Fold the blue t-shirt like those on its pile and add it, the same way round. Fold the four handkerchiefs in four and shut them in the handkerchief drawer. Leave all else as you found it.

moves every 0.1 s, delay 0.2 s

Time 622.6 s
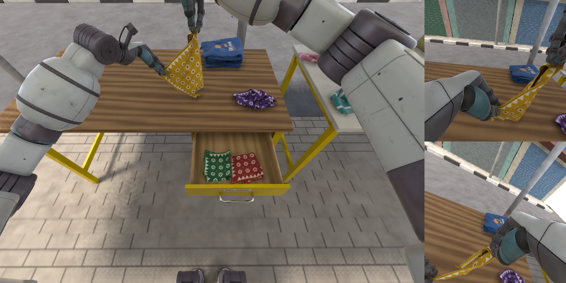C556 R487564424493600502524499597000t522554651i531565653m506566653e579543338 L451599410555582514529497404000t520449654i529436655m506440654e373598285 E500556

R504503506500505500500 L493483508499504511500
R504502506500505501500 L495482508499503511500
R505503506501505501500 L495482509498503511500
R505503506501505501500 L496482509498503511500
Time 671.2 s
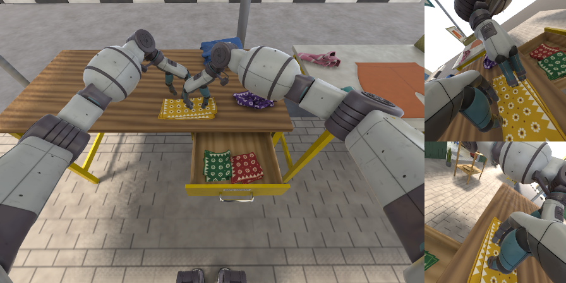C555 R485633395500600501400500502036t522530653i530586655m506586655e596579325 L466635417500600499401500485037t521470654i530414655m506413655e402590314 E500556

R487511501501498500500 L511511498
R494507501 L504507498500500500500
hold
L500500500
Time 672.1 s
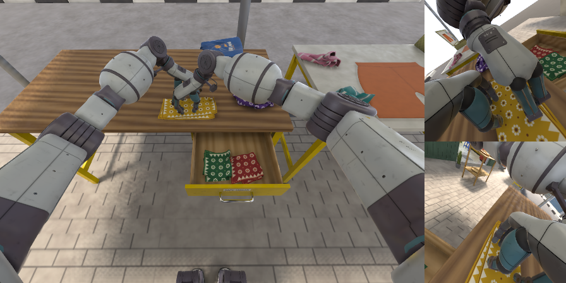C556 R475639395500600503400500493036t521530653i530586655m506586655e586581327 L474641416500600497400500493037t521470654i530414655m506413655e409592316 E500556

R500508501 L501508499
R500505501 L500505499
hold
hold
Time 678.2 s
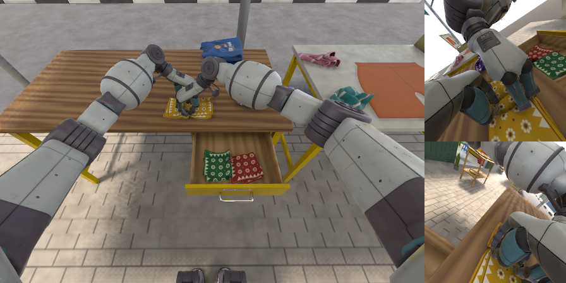C555 R476645396495600503400496494000t522552650i530571653m506570652e586586325 L474646416506600497400506493000t524446649i530428653m506430652e409595315 E500556

R501505500499500500500
Rt502517494i500485495
Lm501504499
Rt502517493m500495498 Li500516495
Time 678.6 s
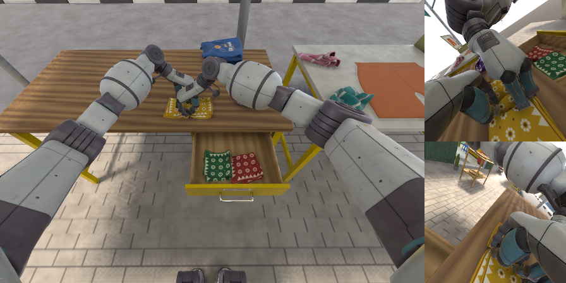C555 R476644396494600503400495494000t522553650i530571653m506569652e587586325 L474646416507600497400507493000t524446650i530428654m506431652e409596314 E500556

Rt502518493i499485494m500494498 Lt501484494
Li499516494
Lt500483493i499516494m500504498
Ri499484494 Lm500505498
Rm501494498 Lt501482492
Rt502518492
Li499517493
Rt502519492 L499505501
R500502500500500498500 L499502500499500502500
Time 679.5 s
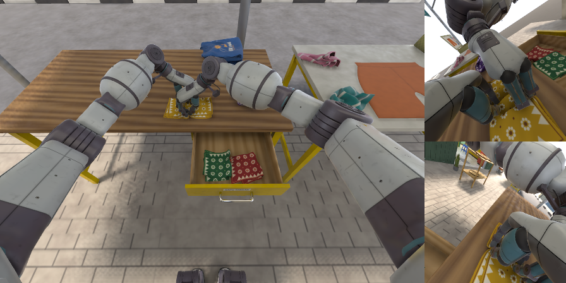C555 R476644396494600503400495494000t523553651i531570654m506568653e587586325 L474646416507600497400507493000t524446650i530428654m506432652e409596314 E500556

R500498500500499497500 L500498500499500504500
R499494500500499496500 L501494501499500505500
R499491500500500496500 L501490501500500505500
R499486500i498484494m500495498 L501485500
R500482500 L501482499500500501500
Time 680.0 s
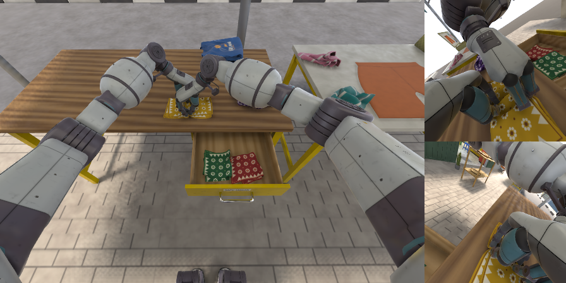C556 R476643395498600503400498493000t523553651i531570654m506567653e586584325 L474645415503600496400503493000t524446650i530428654m506433652e409594315 E500556

R500480500 L500480500
R500481500i500483494 L500481500
R500481500t503520492 L500481500
R500480500i500483493m500495498e502488504 L500481500
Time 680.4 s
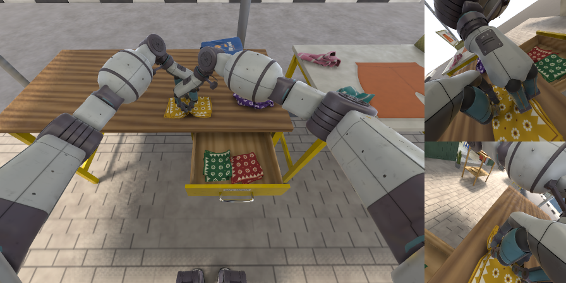C556 R476636395500600503400500493000t522553651i529570654m506566653e587580327 L474638415500600497400500493000t524446650i530428654m506433652e408591316 E500556

R500480500e502487505 L500480500
R500479500i499483493 L500479500
R500480500 L500479499
R500478501 L500478500
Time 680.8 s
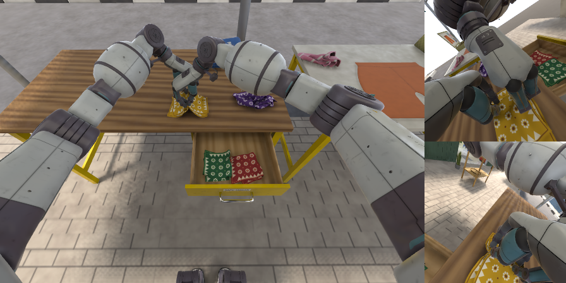C556 R476628396500600504400500493000t522553651i530570654m506566653e588576329 L474629415500600497400500493000t524446650i530428654m506433652e407589317 E500556

R500479500 L500479500
R500479500 L500479500t501482493
R500480500 L500480500
R500481500 L500482500
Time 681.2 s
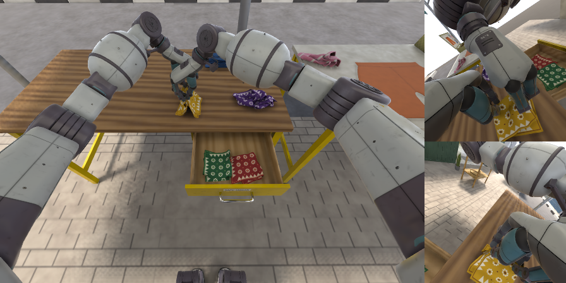C556 R476619395500600503400500493000t522553651i530570655m506565653e588572330 L474620415500600496400500493000t524446650i530429654m506433652e406586318 E500556

R500483500 L500483500e497489504
R500484501 L500483500e497489504
R500490500 L500489500
hold
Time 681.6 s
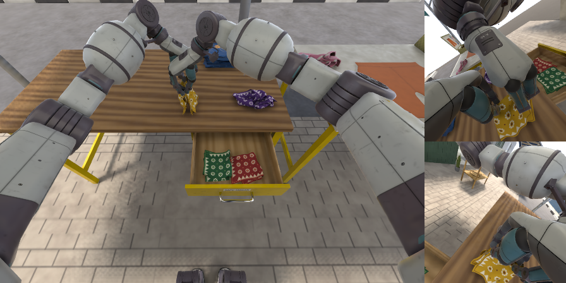C556 R476611395500600503400500493000t522553651i530570655m506565653e589569331 L474612415500600496400500493000t524446651i530428654m506433652e405582320 E500556

R500500500
hold
hold
hold
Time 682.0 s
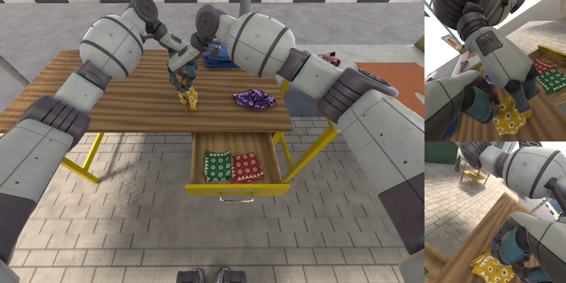C556 R476608395500600503400500493000t522553651i530570655m506565653e589568331 L474610415500600496400500493000t524446651i530428654m506433652e405581320 E500556

hold
hold
hold
Lt501482492
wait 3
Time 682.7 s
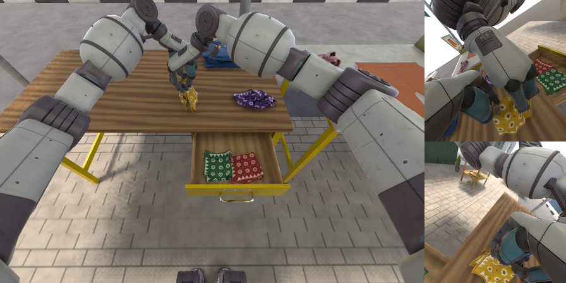C556 R476608395500600503400500493000t522553651i530570655m506565653e589567331 L474610415500600496400500493000t523446651i530428654m506433652e405581320 E500556

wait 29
R497499485e507498499 L498499485500501500500
R494498470 L496498470
R492497462501501500500 L494498462500501500500
R492497462 L494496462500502500500
R492498463500501500500 L495498463
